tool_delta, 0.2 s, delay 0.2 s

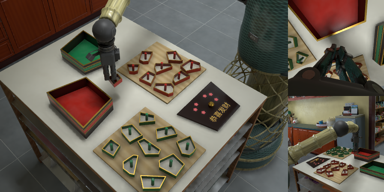R -146 905 941, 1 100 1, -11 -1 99, 11. Base. Camera 1049, 0 74 67, 100 0 0

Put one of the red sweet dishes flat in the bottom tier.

R550436504500501483489 B500500500
